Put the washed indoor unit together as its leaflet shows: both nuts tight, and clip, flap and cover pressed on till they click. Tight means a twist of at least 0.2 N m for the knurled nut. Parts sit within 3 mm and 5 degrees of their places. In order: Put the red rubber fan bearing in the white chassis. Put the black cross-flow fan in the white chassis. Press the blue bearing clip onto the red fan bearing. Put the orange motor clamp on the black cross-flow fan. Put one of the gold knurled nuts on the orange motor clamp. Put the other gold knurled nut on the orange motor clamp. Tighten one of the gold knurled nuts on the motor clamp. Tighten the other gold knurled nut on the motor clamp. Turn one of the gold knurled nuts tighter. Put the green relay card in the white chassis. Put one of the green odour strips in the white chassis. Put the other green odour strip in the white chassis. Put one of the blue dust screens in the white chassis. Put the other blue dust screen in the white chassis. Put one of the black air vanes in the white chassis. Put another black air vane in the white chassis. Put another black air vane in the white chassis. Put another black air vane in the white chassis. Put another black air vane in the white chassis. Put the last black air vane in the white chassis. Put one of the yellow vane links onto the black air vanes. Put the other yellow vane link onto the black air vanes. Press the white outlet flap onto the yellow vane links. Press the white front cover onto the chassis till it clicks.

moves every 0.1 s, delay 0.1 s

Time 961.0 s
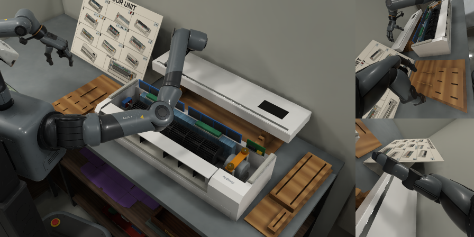C544 R508738598520591535439484577065t624525544i529606623m506607625r482607621e483725485 L376737581500600500400500496046t517496623i527412625m506456575r487460567e269692550

R470506532500492498500
R476508523500496498500
R486505513
R495502504
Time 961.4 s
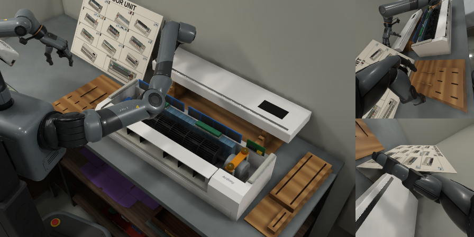C544 R495741611519591537430486570065t624525544i529606623m506607625r482607621e476723498 L376738581500600500400500496046t517496623i527412625m506456575r487460567e269692550

R500500500
hold
hold
R500500500 L500500500
hold
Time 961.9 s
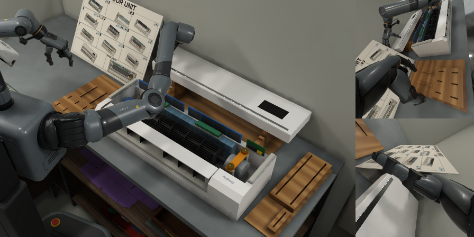C544 R495741611519591537430486571065t624525544i529606623m506607625r482607621e475724499 L376738581500600500400500496046t517496623i527412625m506456575r487460567e269692550

hold
R500508499
R501515499
R501519499e502506495
R501518500
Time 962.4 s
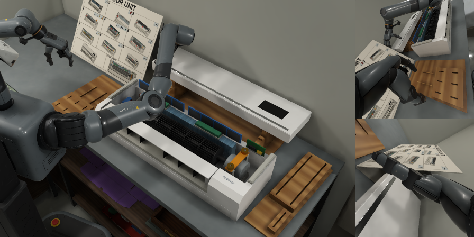C544 R495744611519591537430486571065t624525544i529606623m506607625r482607621e475725498 L376738581500600500400500496046t517496623i527412625m506456575r487460567e269692550

R501514499
R501511498
R502506498
R504502497
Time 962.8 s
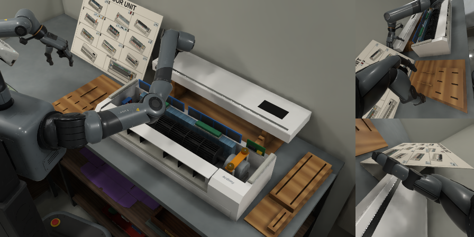C544 R496751611519591537431486571065t624525544i529606623m506607625r482607621e476727497 L376738581500600500400500496046t517496623i527412625m506456575r487460567e269691550

R505501495
R507501494
R508501493
R509500492
